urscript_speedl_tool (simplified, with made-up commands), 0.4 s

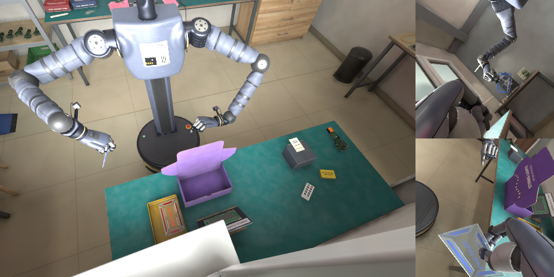R -409 831 470, -16 99 0, 99 16 6, 0, tips 17 54 121, 23 65 125, 6 66 124, -10 43 56, -22 42 51. L -27 917 634, -71 53 -47, 55 83 11, 0, tips 21 -44 80, 17 -47 124, 6 -43 74, -10 -40 67, -22 -39 59. Base. Camera 1784, 5 84 54, 100 -6 0

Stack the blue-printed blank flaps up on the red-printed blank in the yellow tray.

right: speedl(in_tool([0.000, 0.000, 0.000, 0.00, 0.00, 0.00]), a=5)
right: rq_move(255)
right: set_thumb([0.000, 0.000, 0.000])
right: set_index([0.000, 0.000, 0.000])
right: set_middle([0.000, 0.000, 0.000])
right: set_ring([0.000, 0.000, 0.000])
right: set_little([0.000, 0.000, 0.000])
left: speedl(in_tool([0.000, 0.000, 0.000, 0.00, 0.00, 0.00]), a=5)
left: rq_move(255)
left: set_thumb([0.000, 0.000, 0.000])
left: set_index([0.000, 0.000, 0.000])
left: set_middle([0.000, 0.000, 0.000])
left: set_ring([0.000, 0.000, 0.000])
left: set_little([0.000, 0.000, 0.000])
set_base([0.189, 0.000, 0.007])
